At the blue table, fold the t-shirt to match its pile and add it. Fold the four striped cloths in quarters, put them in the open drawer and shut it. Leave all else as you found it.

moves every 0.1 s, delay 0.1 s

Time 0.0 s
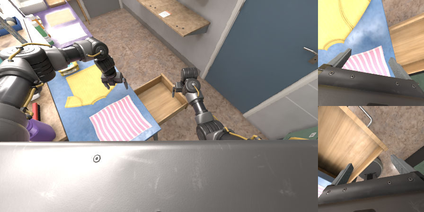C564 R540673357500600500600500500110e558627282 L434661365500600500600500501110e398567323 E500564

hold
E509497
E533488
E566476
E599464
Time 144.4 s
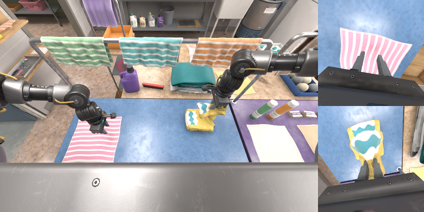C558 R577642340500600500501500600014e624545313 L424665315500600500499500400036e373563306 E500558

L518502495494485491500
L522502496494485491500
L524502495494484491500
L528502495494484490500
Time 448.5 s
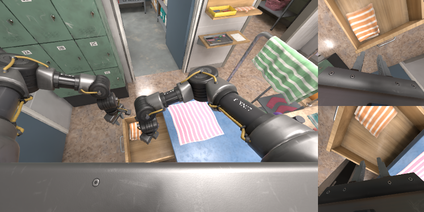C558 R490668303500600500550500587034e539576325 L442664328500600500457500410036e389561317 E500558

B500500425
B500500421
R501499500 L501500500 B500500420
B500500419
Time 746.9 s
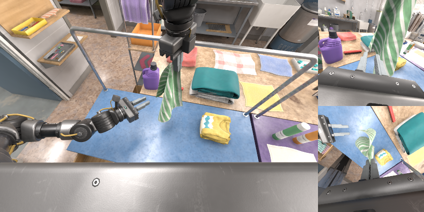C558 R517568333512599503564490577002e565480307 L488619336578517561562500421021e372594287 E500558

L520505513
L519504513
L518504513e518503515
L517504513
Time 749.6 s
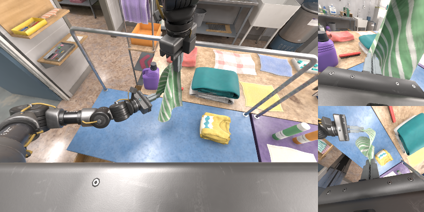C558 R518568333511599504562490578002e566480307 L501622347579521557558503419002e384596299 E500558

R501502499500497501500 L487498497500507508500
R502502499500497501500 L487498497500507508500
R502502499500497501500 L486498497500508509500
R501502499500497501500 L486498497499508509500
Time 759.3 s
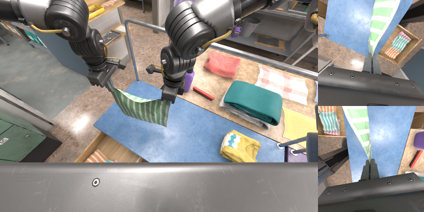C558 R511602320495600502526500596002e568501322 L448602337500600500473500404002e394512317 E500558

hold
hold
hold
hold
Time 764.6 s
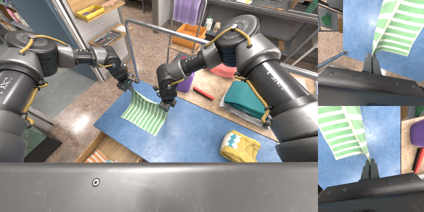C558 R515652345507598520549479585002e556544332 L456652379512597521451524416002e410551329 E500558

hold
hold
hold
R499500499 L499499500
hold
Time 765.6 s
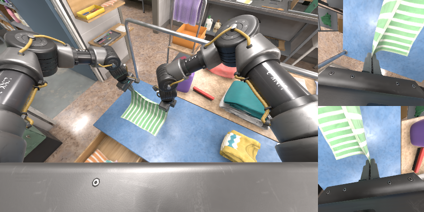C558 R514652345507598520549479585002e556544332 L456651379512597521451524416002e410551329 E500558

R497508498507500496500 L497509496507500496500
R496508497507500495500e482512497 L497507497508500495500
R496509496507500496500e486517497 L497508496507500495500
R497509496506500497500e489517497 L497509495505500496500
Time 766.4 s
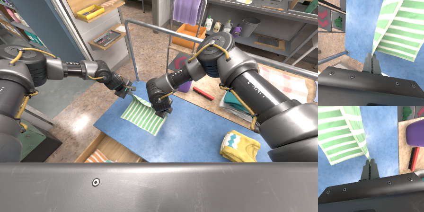C558 R512658342516593534547463580002e544553330 L454659376521591535454541421002e397558323 E500558

R494510492503500498500e491516496 L493510491504500498500e488506493
R494510492503500499500e493520495 L494510491504500498500
R495511492503500499500e493519495 L495510491504500497500
R495511492503500498500 L495511491503500498500
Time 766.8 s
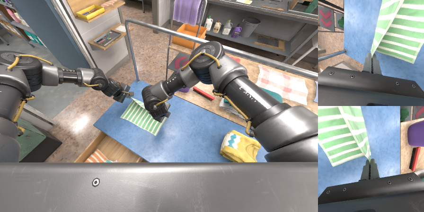C558 R510662339518591537546459579002e541559328 L451663373523589540455546423002e393561321 E500558

R495511491 L494511491502500498500
R494511491 L494511491
R494512492499499500500 L493513491
R494512492 L494512492501499500500
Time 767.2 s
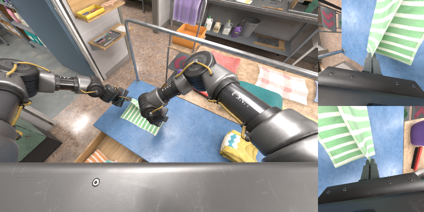C558 R507667336519590540545456578002e536565325 L449667369525587543457550425002e389565318 E500558

R495512492 L495512492
R495512492500500501500e498514495 L495511491
R494511492e501516495 L494511491e491513490
R494510491499500501500e501516495 L494511490e491514489
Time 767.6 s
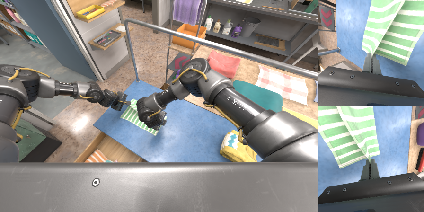C558 R505672332519590539545457579002e534570323 L446672366525586544457550425002e387568315 E500558

R494511490e499514495 L494511490
R495510491499500501500 L495509491500500500500
R495510491 L495510490
R495509491499500501500 L495509491
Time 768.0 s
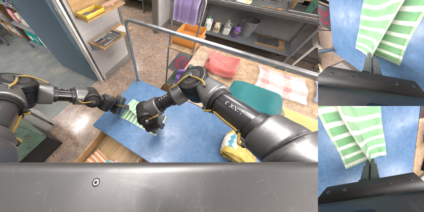C558 R503676329518591538545458579002e534576321 L444677362525586544457550425002e384573312 E500558

R494508490498500501500 L495508491
R494507491 L495507491
R494506491499500501500 L495506490
R495505491499500501500e500509496 L496505491
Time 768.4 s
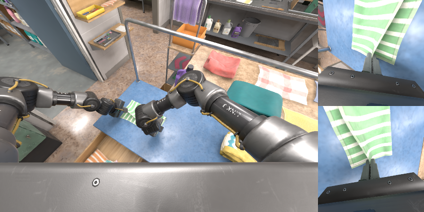C558 R500680325517592536546461580002e532579320 L442680358525587543457550425002e382575310 E500558

R496504492498500501500e504510497 L495505491
R496504493e503511496 L496504492
R496504493499500501500e500507497 L496503492
R496503493499500501500e498504497 L497502493
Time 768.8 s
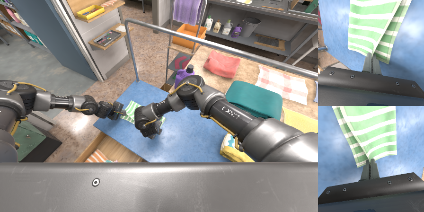C558 R498682322515593534546463581002e533583318 L440682354525587543457550425002e380576308 E500558

R497501495
R499500498 L499500499
hold
L500500500
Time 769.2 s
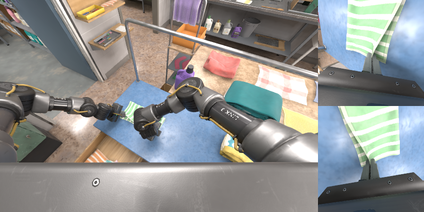C558 R497683320515593533546464581002e532584317 L439683353525587543457550425002e380577307 E500558

hold
hold
R500500500500500500514 L500500500500500500514
hold
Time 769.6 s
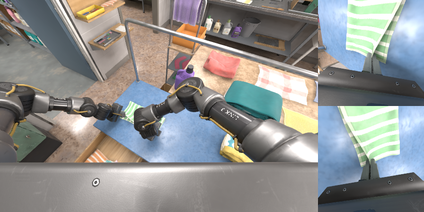C558 R497683320515593533546464581002e532584317 L439683352525587543457550425002e379577306 E500558

hold
hold
hold
hold
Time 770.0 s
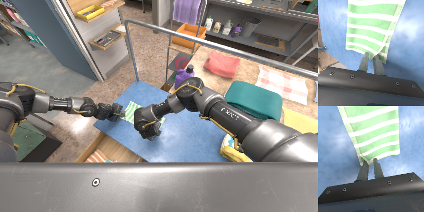C558 R497683320515593533546464581016e532584317 L439683353525587543457550425016e379577307 E500558

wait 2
R500500499 L500499499
R499500496499499500500 L499499497
R497500494 L497499494499500501500
R496499492498500501500 L495500492498500501500
R495499490498500501500 L495500491498500501500
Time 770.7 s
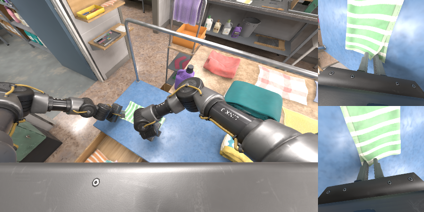C558 R496683319514594532546465582016e532584317 L438683351524587543457549424016e379577306 E500558

R494499489497500501500 L494500489497500502500
R493499488497500502500 L494499488497500502500
R493498488496500502500 L493497488496499502500e493499494
R494497488496499502500 L493497488496499503500e492499494
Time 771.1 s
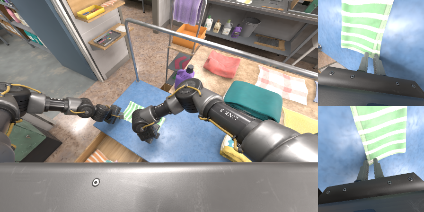C558 R494683314513595529546469583016e532585316 L436683347523589540456546423016e377575305 E500558

R495495492496499503500 L496495491495499503500e497497499
R498494497496499503500 L498494496495499503500e502493505
R501492500496498503500 L500492498494498503500
R502491501496498503500 L501492497494498503500
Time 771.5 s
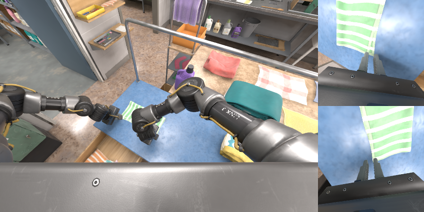C558 R492681311509597523546475585016e534584318 L434681344519592534456539419016e376574305 E500558

R502490501496498503500 L502489497495498502500
R502490502497498502500 L501489496495498502500
R502490501497498502500 L500489496496498502500
R502490501497498502500 L500491496497499502500
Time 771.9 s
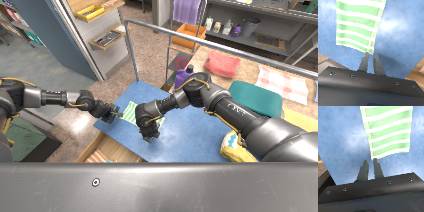C558 R493677312505598519545481588016e538581321 L434677342515595528457531415016e377571307 E500558

R502494501 L500495498498500502500
L501498500499500501500
hold
L500500499
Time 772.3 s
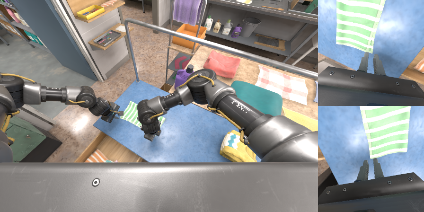C558 R493674312502599516543484589016e541579323 L434674341512596525457528414016e378569309 E500558

hold
R501499502500498500524 L501499497499498500524
R504498506499496501500 L504498495498495500500
R507497509498493502500 L507497492497493500500
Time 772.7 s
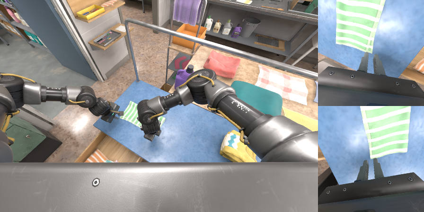C558 R494674312502599516543484589017e542579323 L434674341512596525458527413016e378569309 E500558

R509497511498492502500 L509496491496492500500
R509497512498491502500 L510496490496492500500
R509496512498490502500 L510496489496491500500
R507496512498490502500e517490507 L510497488495490500500
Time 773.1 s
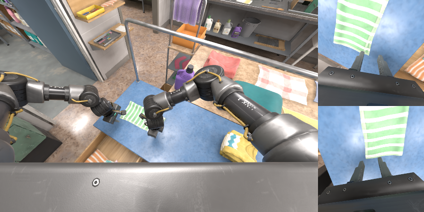C558 R496673316498599514533488594040e548577325 L437673338510597521468523408040e381569311 E500558

R507497512498490502500e516490506 L511497488495489499500
R508497513498489502500 L513497488495489499500
R508498513497488502500 L515498488495489500500
R508498514497488502500 L516498487494488500500
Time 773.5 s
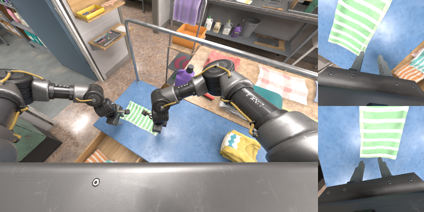C558 R499672321494599510519491598040e556573328 L442672333508598516482517403040e385569314 E500558

R507498514497488503500 L517498487494488500500
R506498513497487503500 L517498488494487500500e517501510
R505498513497486503500 L519498488494487500500e520501511
R504498512497486503500 L520498489494487500500e519502510
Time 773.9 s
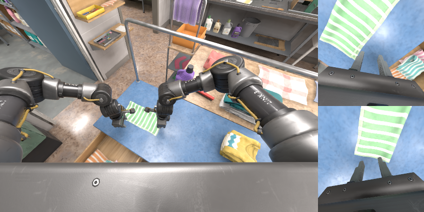C558 R502671327489599504501496600040e562570329 L449671327506599509500509400040e391571317 E500558

R504499512497486503500 L520499489494487499500e520504508
R504500511498486503500 L521500489495486499500e520505507
R503500510498486503500 L522500490497486500500e520507506
R502501509498487503500 L522501491499486500500
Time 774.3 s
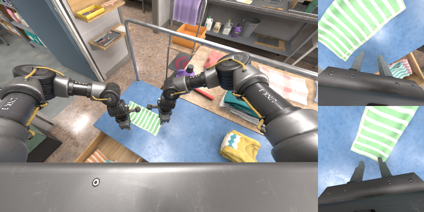C558 R504670332485599498481499598040e566568330 L457670323505600502519501402040e399572321 E500558

R502501509499486502500 L522501492500486501500
R502502508499486503500 L523502493500486501500
R501502506499486503500 L524502494500486501500
R502503506499487503500 L523503495500486501500
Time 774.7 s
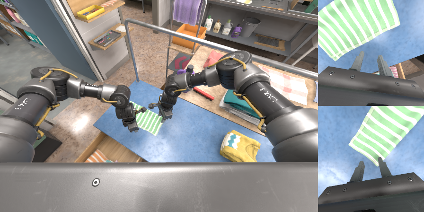C558 R505671336482598492462500592040e566567330 L466671320504600502538501407040e408576323 E500558

R501503505499487503500 L523504495501486500500
R501504504499487503500 L522504496501486500500
R500505502499487503500 L521504497500487501500
R501505501499487502500 L520505498500487501500
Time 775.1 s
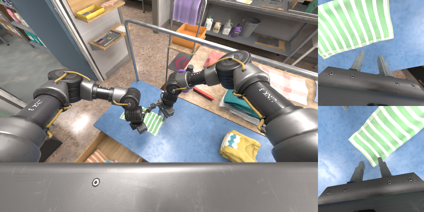C558 R505673338480597487445500584040e565567330 L475673318503600504556501417040e418580324 E500558

R501505501499488502500 L520505498500488501500
R501505502499488502500 L520505499501488500500e523505501
R501506500499489502500 L518505500501488500500
R501505499499489502500 L516506501501489501500
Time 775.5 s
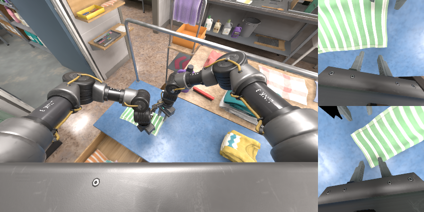C558 R506675338480596482431499572040e563568330 L484675317501600504570502428040e428583324 E500558

R501505499499490502500e497506498 L516505501500490501500
R501506499499490502500 L516505501500491500500
R502506499499491502500 L514505501500491500500
R501505498499492502500 L512506502501491500500
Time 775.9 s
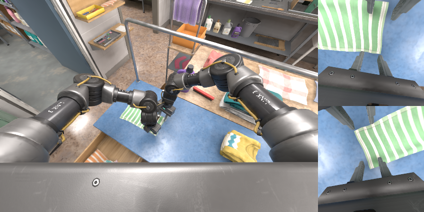C558 R506677338480595477421498561040e561569329 L491677317499600504580503440040e436585324 E500558

R501505498500492502500 L511505502501492500500
R501504498500494501500 L509504501500494500500
hold
hold
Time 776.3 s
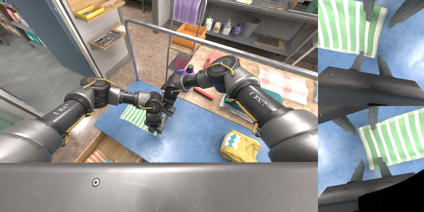C558 R507679338480595474415496552040e559571329 L495679318499600505586504449040e441587322 E500558

hold
R499502500 L500502501
R499504501 L501504501
R499506501 L501507501
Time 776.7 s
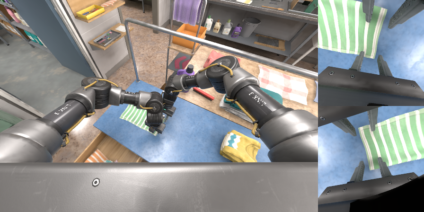C558 R506680338480595474415496552040e559571329 L495680318499600505586503450040e441587322 E500558

R499507502500500501500 L501509502501500501500
R499508501e498511497 L501509502
R499508501e498512496 L501509502
R499507502e497511496 L501508501
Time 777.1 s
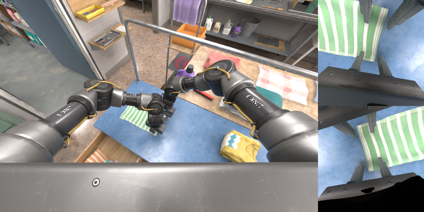C558 R506683338480594474415496552040e558574328 L496683319498600506586505450040e442589321 E500558

R499505501e498509497 L501506501
L501503500
R500501500 L500501500
hold
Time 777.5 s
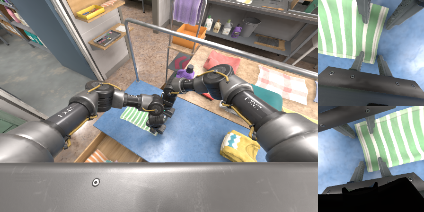C558 R506684339480594474415496552040e557577326 L496685319498600505586505450040e443590321 E500558

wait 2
L500500500
R500502499 L500502500
R499503499 L500503500
R499504498 L500503500
